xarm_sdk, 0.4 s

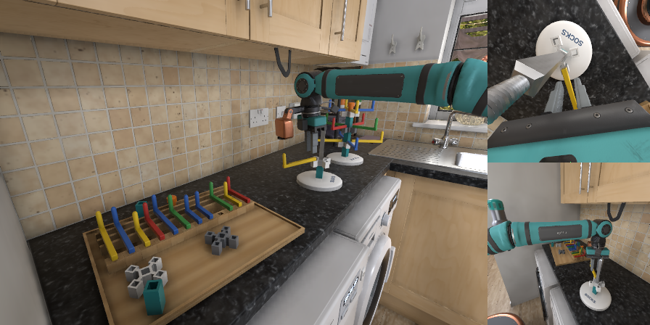R 743 112 143, -1 -10 -99, -99 15 0, 22. Base. Camera 132 698 363, 85 -43 -31, -46 -89 -2
arm.set_servo_cartesian([742.6, 111.6, 142.6, -179.8, -5.9, -98.8])
arm.set_gripper_position(168)
base.move(0.0, 0.0, 0.0)

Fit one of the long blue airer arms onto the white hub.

arm.set_servo_cartesian([708.4, 223.0, 161.3, -180.0, -6.5, -113.9])
